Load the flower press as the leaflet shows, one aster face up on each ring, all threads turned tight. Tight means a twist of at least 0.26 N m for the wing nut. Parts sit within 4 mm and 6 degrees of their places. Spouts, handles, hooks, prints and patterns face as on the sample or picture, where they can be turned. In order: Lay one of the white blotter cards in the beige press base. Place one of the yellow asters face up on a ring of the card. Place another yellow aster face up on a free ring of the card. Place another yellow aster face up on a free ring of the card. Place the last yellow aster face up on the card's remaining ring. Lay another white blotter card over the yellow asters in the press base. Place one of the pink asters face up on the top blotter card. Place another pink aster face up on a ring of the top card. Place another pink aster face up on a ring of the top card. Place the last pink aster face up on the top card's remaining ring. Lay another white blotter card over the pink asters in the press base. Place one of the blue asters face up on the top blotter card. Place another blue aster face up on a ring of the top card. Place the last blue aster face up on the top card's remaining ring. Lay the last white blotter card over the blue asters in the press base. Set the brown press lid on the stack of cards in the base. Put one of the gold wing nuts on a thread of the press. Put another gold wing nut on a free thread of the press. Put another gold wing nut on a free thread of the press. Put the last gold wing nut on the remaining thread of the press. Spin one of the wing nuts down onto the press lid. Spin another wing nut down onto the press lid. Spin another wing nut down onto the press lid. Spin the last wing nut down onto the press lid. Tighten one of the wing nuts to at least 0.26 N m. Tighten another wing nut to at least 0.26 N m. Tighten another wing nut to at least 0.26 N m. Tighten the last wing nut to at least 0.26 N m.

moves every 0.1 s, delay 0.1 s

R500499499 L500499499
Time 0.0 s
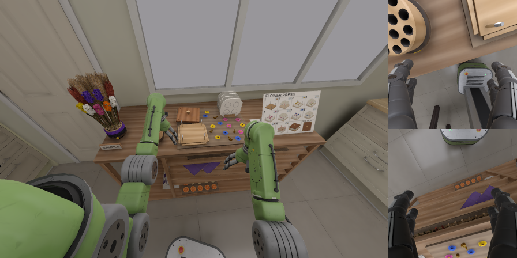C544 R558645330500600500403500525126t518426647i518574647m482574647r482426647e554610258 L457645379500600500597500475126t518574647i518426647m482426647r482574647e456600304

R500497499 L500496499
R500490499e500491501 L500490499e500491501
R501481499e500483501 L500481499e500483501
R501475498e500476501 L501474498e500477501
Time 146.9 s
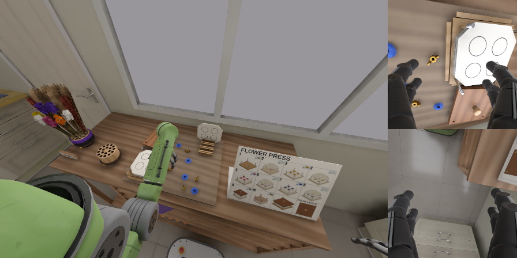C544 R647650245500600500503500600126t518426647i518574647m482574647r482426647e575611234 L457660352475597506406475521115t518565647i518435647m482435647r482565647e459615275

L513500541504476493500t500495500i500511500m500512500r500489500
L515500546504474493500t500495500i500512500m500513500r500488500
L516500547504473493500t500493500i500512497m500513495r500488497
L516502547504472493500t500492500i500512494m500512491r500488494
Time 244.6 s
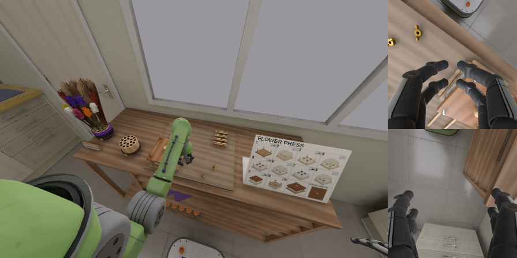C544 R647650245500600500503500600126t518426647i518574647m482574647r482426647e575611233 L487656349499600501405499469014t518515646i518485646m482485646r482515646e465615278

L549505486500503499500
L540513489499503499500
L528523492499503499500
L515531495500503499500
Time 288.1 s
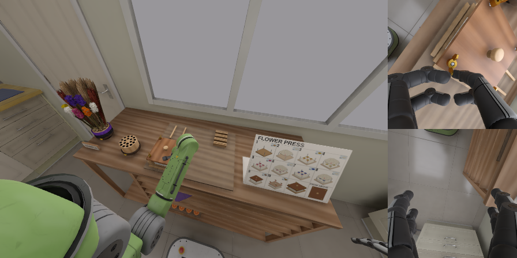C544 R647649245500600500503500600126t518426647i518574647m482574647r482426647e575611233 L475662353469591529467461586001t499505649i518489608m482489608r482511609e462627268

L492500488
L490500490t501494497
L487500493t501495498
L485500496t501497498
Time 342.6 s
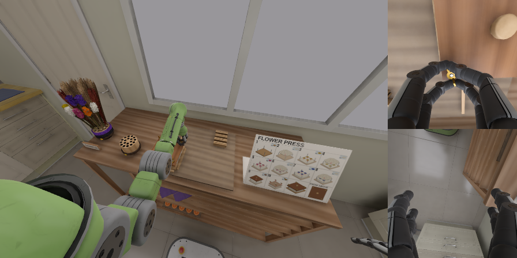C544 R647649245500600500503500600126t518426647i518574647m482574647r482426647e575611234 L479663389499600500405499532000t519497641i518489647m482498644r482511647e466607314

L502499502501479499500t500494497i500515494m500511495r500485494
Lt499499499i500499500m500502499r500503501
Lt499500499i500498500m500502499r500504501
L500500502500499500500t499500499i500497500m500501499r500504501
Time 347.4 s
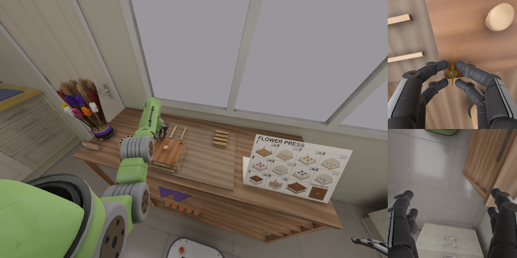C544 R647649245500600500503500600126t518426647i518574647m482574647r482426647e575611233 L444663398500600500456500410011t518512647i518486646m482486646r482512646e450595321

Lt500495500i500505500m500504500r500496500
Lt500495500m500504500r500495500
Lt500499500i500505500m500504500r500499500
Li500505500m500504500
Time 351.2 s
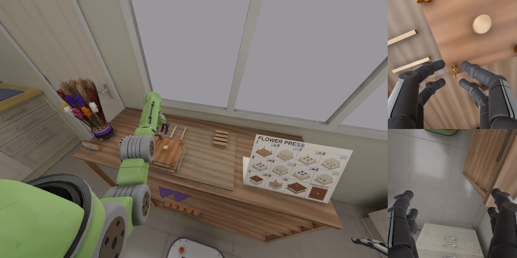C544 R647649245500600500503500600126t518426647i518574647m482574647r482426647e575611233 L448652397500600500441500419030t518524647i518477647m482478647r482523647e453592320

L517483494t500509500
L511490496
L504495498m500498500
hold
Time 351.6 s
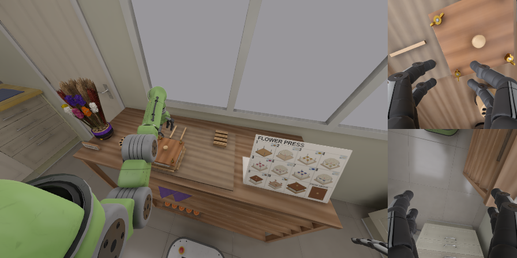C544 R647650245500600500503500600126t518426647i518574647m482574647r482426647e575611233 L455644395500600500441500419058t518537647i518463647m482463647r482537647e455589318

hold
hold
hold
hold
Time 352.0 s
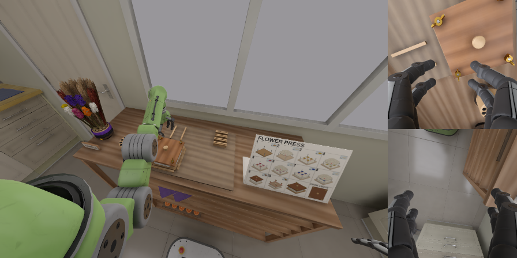C544 R647649245500600500503500600126t518426647i518574647m482574647r482426647e575611233 L456644395500600500441500419059t518538647i518463647m482462647r482537647e456588318

L500499499
hold
hold
hold
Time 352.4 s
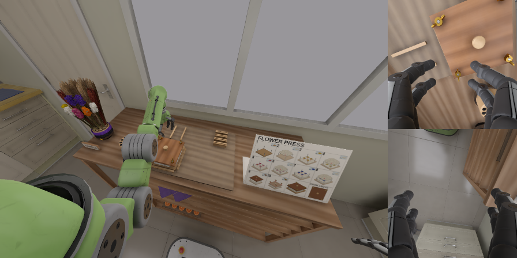C544 R647649245500600500503500600126t518426647i518574647m482574647r482426647e575611233 L456644395500600500441500419059t518538647i518463647m482462647r482537647e456588318

hold
hold
hold
hold
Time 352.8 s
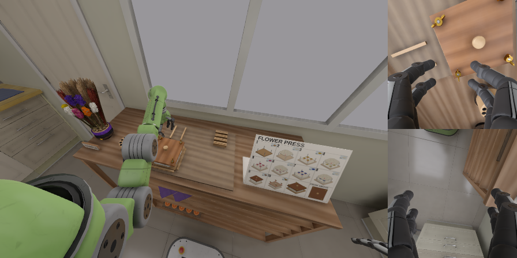C544 R647649245500600500503500600126t518426647i518574647m482574647r482426647e575611233 L456644395500600500441500419059t518538647i518463647m482462647r482537647e456588318

done
